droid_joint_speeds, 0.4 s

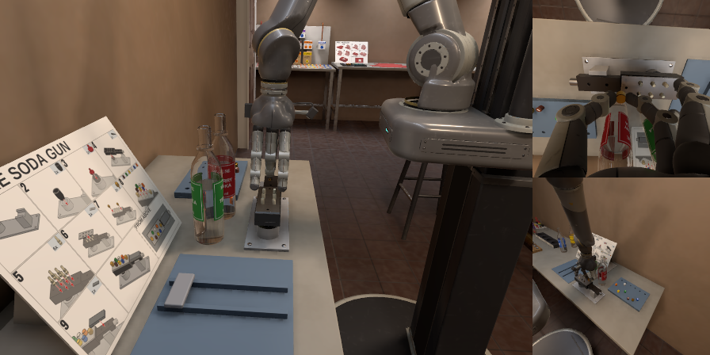R joints 34 27 50 136 -50 37 -58, 423 79 139, 1 1 -100, -12 99 1, 13, tips 0 -20 175, 30 95 176, 0 16 178, -30 101 175. Torso joints 761. Base. Camera 298 879 451, 15 -91 -39, -98 -17 2

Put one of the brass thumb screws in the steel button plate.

[-0.13, 0.04, -0.07, -0.01, -0.06, -0.04, 0.14, 1.00, 0.000, 0.000, 0.000, 0.000, 0.000, 0.000, 0.000, 0.000, 0.000, 0.000, 0.000, 0.000, 0.000, 0.000, 0.000, 0.000]
